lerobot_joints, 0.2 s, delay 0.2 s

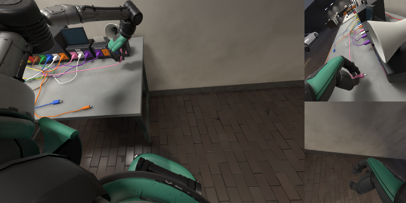R joints 149 84 -83 113 -90 109 -139, 394 -385 360, 1 1 -100, 96 -27 0, 24, tips 15 27 124, 24 66 125, 6 66 125, -10 40 66, -21 39 59. L joints 117 42 -119 72 84 -108 153, 567 399 54, 7 9 -99, 60 -80 -3, 5, tips 11 -35 124, 25 -55 126, 5 -57 126, -10 -43 56, -22 -42 51. Torso joints 176. Base. Head 21 46. Camera 163 29 385, 48 25 -84, 35 -93 -8
{"right_j1.pos": 148.8, "right_j2.pos": 84.0, "right_j3.pos": -83.4, "right_j4.pos": 113.3, "right_j5.pos": -90.2, "right_j6.pos": 109.3, "right_j7.pos": -139.1, "right_grip.pos": 25, "right_thumb_x.pos": 15.2, "right_thumb_y.pos": 27.2, "right_thumb_z.pos": 124.3, "right_index_x.pos": 23.7, "right_index_y.pos": 65.5, "right_index_z.pos": 124.9, "right_middle_x.pos": 6.3, "right_middle_y.pos": 66.3, "right_middle_z.pos": 125.1, "right_ring_x.pos": -9.8, "right_ring_y.pos": 40.2, "right_ring_z.pos": 66.0, "right_little_x.pos": -21.3, "right_little_y.pos": 39.1, "right_little_z.pos": 59.4, "left_j1.pos": 117.5, "left_j2.pos": 41.8, "left_j3.pos": -119.4, "left_j4.pos": 71.5, "left_j5.pos": 84.0, "left_j6.pos": -107.8, "left_j7.pos": 152.9, "left_grip.pos": 6, "left_thumb_x.pos": 11.4, "left_thumb_y.pos": -35.4, "left_thumb_z.pos": 124.1, "left_index_x.pos": 24.8, "left_index_y.pos": -54.8, "left_index_z.pos": 125.5, "left_middle_x.pos": 5.2, "left_middle_y.pos": -56.9, "left_middle_z.pos": 126.1, "left_ring_x.pos": -10.3, "left_ring_y.pos": -43.2, "left_ring_z.pos": 55.9, "left_little_x.pos": -22.1, "left_little_y.pos": -42.1, "left_little_z.pos": 50.6, "t1.pos": 175.8, "forward.pos": 0.0, "left.pos": 0.0, "turn_left.pos": 0.0, "pan.pos": 21.2, "tilt.pos": 45.9}

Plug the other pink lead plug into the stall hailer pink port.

{"right_j1.pos": 148.8, "right_j2.pos": 84.0, "right_j3.pos": -83.4, "right_j4.pos": 113.2, "right_j5.pos": -90.2, "right_j6.pos": 109.3, "right_j7.pos": -139.1, "right_grip.pos": 25, "right_thumb_x.pos": 15.2, "right_thumb_y.pos": 26.8, "right_thumb_z.pos": 124.0, "right_index_x.pos": 23.8, "right_index_y.pos": 65.9, "right_index_z.pos": 124.7, "right_middle_x.pos": 6.3, "right_middle_y.pos": 67.0, "right_middle_z.pos": 124.8, "right_ring_x.pos": -9.8, "right_ring_y.pos": 39.9, "right_ring_z.pos": 65.6, "right_little_x.pos": -21.0, "right_little_y.pos": 39.1, "right_little_z.pos": 59.3, "left_j1.pos": 113.3, "left_j2.pos": 34.1, "left_j3.pos": -118.4, "left_j4.pos": 53.9, "left_j5.pos": 82.9, "left_j6.pos": -106.0, "left_j7.pos": 143.8, "left_grip.pos": 0, "left_thumb_x.pos": 17.1, "left_thumb_y.pos": -54.9, "left_thumb_z.pos": 117.2, "left_index_x.pos": 21.8, "left_index_y.pos": -45.7, "left_index_z.pos": 121.6, "left_middle_x.pos": 5.1, "left_middle_y.pos": -45.1, "left_middle_z.pos": 120.3, "left_ring_x.pos": -10.4, "left_ring_y.pos": -43.5, "left_ring_z.pos": 55.8, "left_little_x.pos": -21.5, "left_little_y.pos": -41.6, "left_little_z.pos": 50.9, "t1.pos": 175.8, "forward.pos": 0.0, "left.pos": 0.0, "turn_left.pos": 0.0, "pan.pos": 21.2, "tilt.pos": 45.9}
